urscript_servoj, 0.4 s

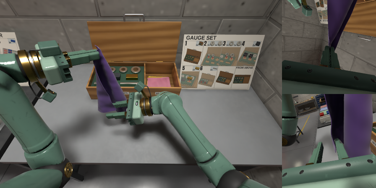R joints 22 5 -34 101 92 -72 -33, 398 109 183, 4 96 -27, 100 -5 -2, 34. L joints 27 -1 13 136 102 -117 -164, 442 127 391, 56 -81 -17, 83 56 1, 2. Torso joints 390. Base. Head 0 50. Camera 126 0 602, 64 0 -77, 0 -100 0
servoj([0.3764, 0.0920, -0.5950, 1.7659, 1.5993, -1.2648, -0.5692]) # right
rq_move(177) # right
servoj([0.4785, -0.0109, 0.2253, 2.3650, 1.7880, -2.0434, -2.8627]) # left
rq_move(251) # left
set_torso([0.390])
set_base([0.000, 0.000, 0.0000])
set_head([-0.0017, 0.8719])

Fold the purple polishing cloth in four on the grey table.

servoj([0.3757, 0.0969, -0.5923, 1.7596, 1.6145, -1.2672, -0.5816]) # right
rq_move(200) # right
servoj([0.4788, -0.0107, 0.2252, 2.3643, 1.7889, -2.0433, -2.8632]) # left
rq_move(255) # left
set_base([0.000, 0.000, 0.0004])
